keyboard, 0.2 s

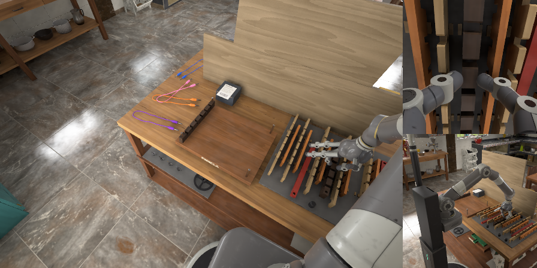R 613 807 420, -5 100 3, -84 -6 54, 18, tips 0 -22 176, 30 125 157, 0 20 178, -30 124 157. Base. Camera 872, 0 81 59, 100 0 0

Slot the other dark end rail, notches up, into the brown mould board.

> d1 f3 x1
